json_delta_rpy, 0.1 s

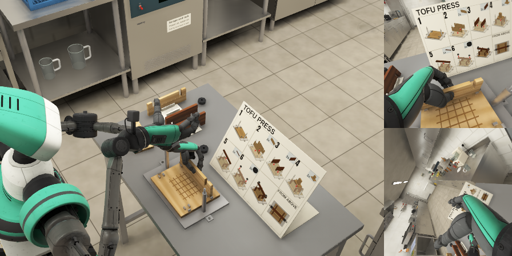R 444 -256 545, 74 67 -4, 64 -72 -26, 96, tips 15 -12 123, 21 106 124, 4 106 125, -13 107 122, -28 104 102. L 590 -148 89, 4 -45 -89, -100 -6 -1, 7, tips 16 -36 124, 24 -57 125, 7 -58 125, -10 -43 56, -22 -42 51. Base. Camera -52 -1056 1409, 40 59 -70, 83 -56 1

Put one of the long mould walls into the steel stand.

{"left": {"position": {"x": -0.4, "y": 0.1, "z": -1.4}, "grip": 0.00}}
